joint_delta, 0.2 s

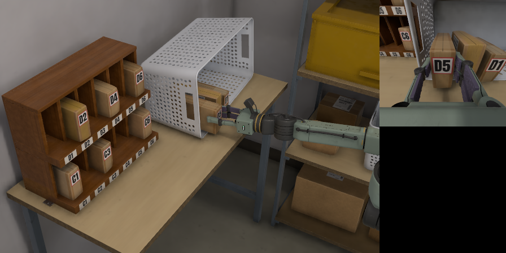R joints 91 79 -98 99 2 -5 -104, 855 -312 76, 99 7 -13, 8 -100 0, 45. Torso joints 609. Base. Camera 210 920 1037, 42 -69 -59, -85 -52 1

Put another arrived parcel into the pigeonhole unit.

R577520490574499506509490 B500500500
